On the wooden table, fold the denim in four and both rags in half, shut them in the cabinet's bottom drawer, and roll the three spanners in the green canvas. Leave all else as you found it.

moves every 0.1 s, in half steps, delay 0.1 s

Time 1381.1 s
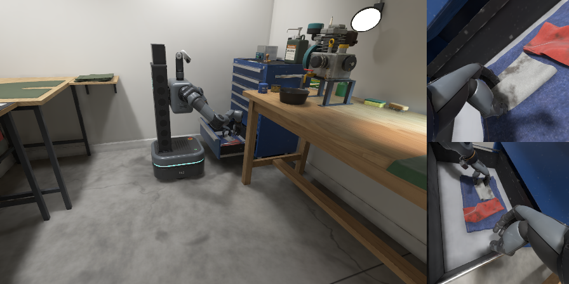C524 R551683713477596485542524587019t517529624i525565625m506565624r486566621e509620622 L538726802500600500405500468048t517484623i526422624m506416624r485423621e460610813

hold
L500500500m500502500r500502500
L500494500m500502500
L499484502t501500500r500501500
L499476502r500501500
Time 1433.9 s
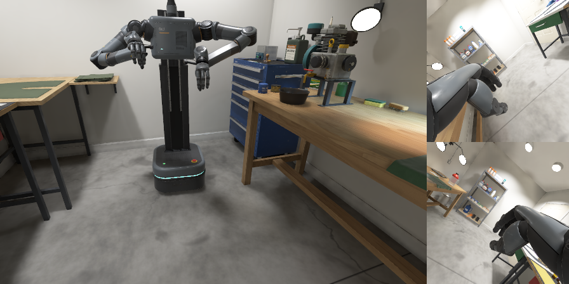C524 R417515517522582447531443424019t517529624i525565625m506565624r486566621e325520603 L485542527505594466487534593040t517482624i526425625m506425625r485425621e553481614

B556500501
B559500500
B562500500
B564500500
B565500500
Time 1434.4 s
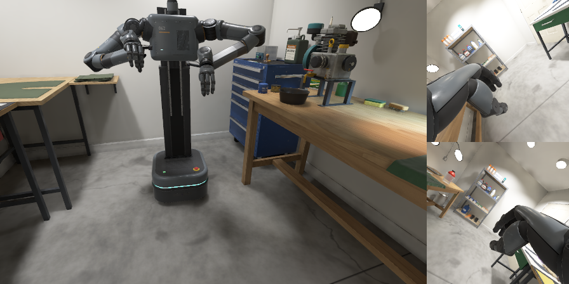C524 R425515483522582447532443424019t517529624i525565625m506565624r486566621e334520566 L492542493505594466487534593040t517482624i526425625m506425625r485425621e561481577

B566500500
B568500500
B570500500
B572500500
B573500500
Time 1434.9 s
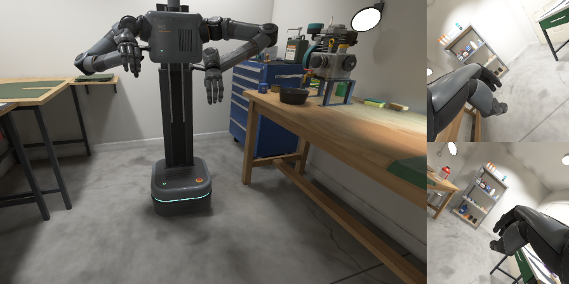C524 R433515447522582447532443424019t517529624i525565625m506565624r486566621e342520529 L500542456505594466487534593040t517482624i526425625m506425625r485425621e569481540

B574500500
B574500500
B574500500
B575500500
B576500500
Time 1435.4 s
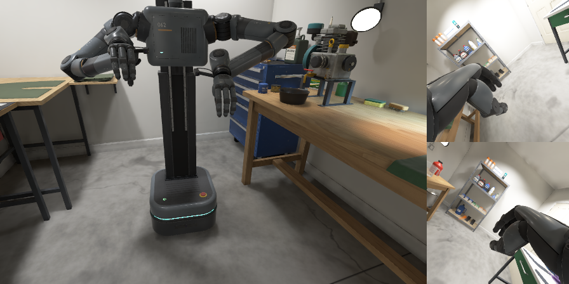C524 R442515407522582447532443424019t517529624i525565625m506565624r486566621e351520489 L509542417505594466487534593040t517482624i526425625m506425625r485425621e578481500

B577500500
B576500500
B577500501
B575500501
B575500500
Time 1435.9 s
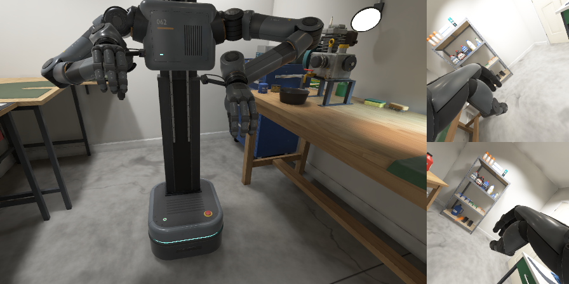C524 R451515370522582447532443424019t517529624i525565625m506565624r486566621e358520457 L518543380505594467487534593040t517482624i526425625m506425625r485425621e586481468

B575500500
B574500500
B572500500
B571500500
L499498502 B570500500
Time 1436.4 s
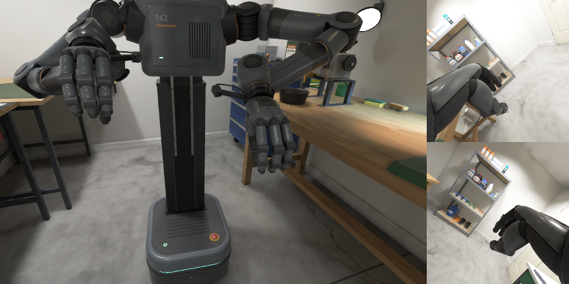C524 R460515331522582447532443424019t517529624i525565625m506565624r486566621e367520417 L527543340505594467487534593040t517482624i526425625m506425625r485425621e595481428

B569500500
B567500500
B564500500
B563500500
B561500500
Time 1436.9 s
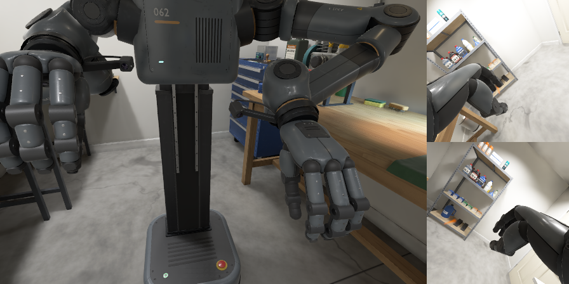C524 R468515294522582447532443424019t517529624i525565625m506565624r486566621e376520381 L535543304505594467487534593040t517482624i526425625m506425625r485425621e603481392

B558500500
B556500500
B554500500
B551500500
B548500500
